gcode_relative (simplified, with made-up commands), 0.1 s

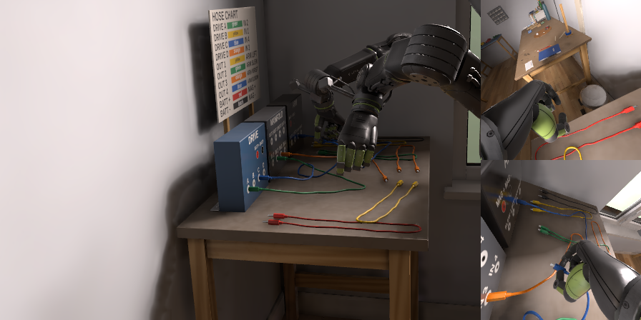R 541 -247 72, 22 7 -97, -42 -89 -16, 0, tips 18 35 106, 19 57 108, 7 45 63, -10 43 56, -22 42 50. L 399 283 137, 24 0 -97, 1 -100 0, 9, tips 18 -30 107, 18 -64 108, 7 -43 74, -10 -40 66, -21 -39 59. Base. Camera 201 1483 504, 32 -91 -26, -95 -32 -7

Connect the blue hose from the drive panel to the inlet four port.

T1 G91 G1 X7.4 Y-2.0 Z-4.6 A0.4 B-0.1 C6.1 S0.0
T2 G91 G1 X0.0 Y0.0 Z0.0 A0.0 B0.0 C0.0 S9.0
